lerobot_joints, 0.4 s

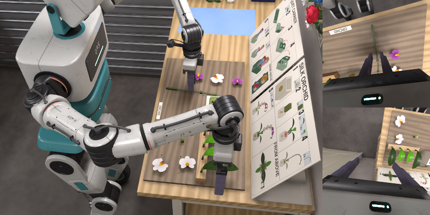R joints 108 38 -100 61 102 -98 23, 576 -318 219, 0 0 -100, 0 100 0, 128. L joints 110 36 -124 106 101 -65 59, 442 175 55, 0 0 -100, 7 100 0, 28. Torso joints 381. Base. Camera 549 -896 1149, -15 64 -75, 99 16 -6
{"right_j1.pos": 108.1, "right_j2.pos": 37.7, "right_j3.pos": -99.9, "right_j4.pos": 61.1, "right_j5.pos": 101.9, "right_j6.pos": -98.1, "right_j7.pos": 23.1, "right_grip.pos": 100, "left_j1.pos": 110.3, "left_j2.pos": 35.8, "left_j3.pos": -124.0, "left_j4.pos": 105.9, "left_j5.pos": 101.0, "left_j6.pos": -65.2, "left_j7.pos": 58.8, "left_grip.pos": 22, "t1.pos": 380.6, "forward.pos": 0.0, "left.pos": 0.0, "turn_left.pos": 0.0}

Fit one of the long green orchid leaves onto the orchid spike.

{"right_j1.pos": 108.1, "right_j2.pos": 37.7, "right_j3.pos": -99.9, "right_j4.pos": 61.0, "right_j5.pos": 101.9, "right_j6.pos": -98.1, "right_j7.pos": 23.1, "right_grip.pos": 100, "left_j1.pos": 106.9, "left_j2.pos": 35.0, "left_j3.pos": -125.0, "left_j4.pos": 104.8, "left_j5.pos": 98.1, "left_j6.pos": -62.6, "left_j7.pos": 60.2, "left_grip.pos": 22, "t1.pos": 380.7, "forward.pos": 0.0, "left.pos": 0.1, "turn_left.pos": 0.0}
